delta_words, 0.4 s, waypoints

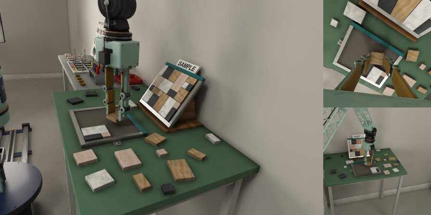R -130 320 711, 0 100 1, 78 1 -62, 50. Base. Camera 384, 3 38 92, 100 -8 0

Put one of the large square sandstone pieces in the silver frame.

R right 11 down 4 near 51 tipnear 1 cw 17 close 5 B500500500
